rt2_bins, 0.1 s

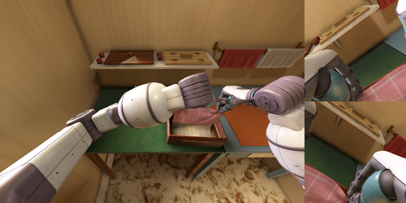R 555 -335 257, 9 0 -100, 99 -6 9, 0, tips 20 49 153, 31 61 154, 6 61 155. L 571 -151 259, 10 0 -100, -99 6 -10, 0, tips 20 -55 151, 31 -68 155, 6 -66 154. Base. Head 0 46. Camera 188 -1 682, 70 0 -72, 0 -100 0

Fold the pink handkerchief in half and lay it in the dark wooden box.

0 124 125 123 128 128 128 255 128 128 128 128 128 128 128 128 128 125 125 124 128 128 128 255 128 128 128 128 128 128 128 128 128 128 128 128 128 128
